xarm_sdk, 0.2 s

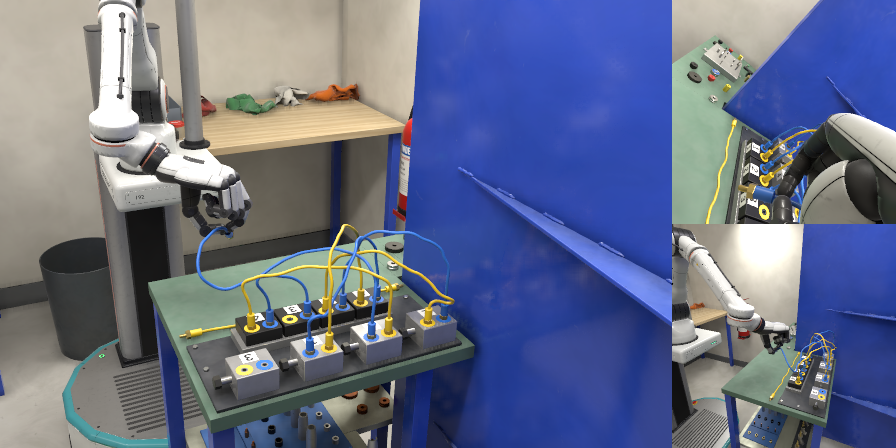R 644 42 213, 22 22 -95, 26 93 27, 0, tips 25 55 155, 27 73 157, 9 61 92, -14 58 82, -31 58 74. Base. Camera 1834 -303 787, -82 40 -41, 43 90 2
arm.set_servo_cartesian([643.5, 41.6, 213.3, 164.2, 8.2, 161.8])
arm.set_gripper_position(0)
arm.move_thumb(25.4, 54.8, 155.0)
arm.move_index(26.6, 73.4, 157.1)
arm.move_middle(9.2, 61.0, 92.0)
arm.move_ring(-14.1, 58.5, 81.8)
arm.move_little(-30.6, 58.3, 74.2)
base.move(0.0, 0.0, 0.0)

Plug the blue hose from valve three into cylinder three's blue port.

arm.set_servo_cartesian([678.2, 37.5, 249.3, 162.5, 17.2, 162.9])
arm.move_thumb(28.5, 80.0, 139.9)
arm.move_index(32.4, 49.5, 139.5)
arm.move_middle(9.2, 62.0, 90.2)
arm.move_ring(-14.8, 59.6, 80.6)
arm.move_little(-30.6, 59.1, 72.2)
base.move(0.1, -0.1, 0.0)
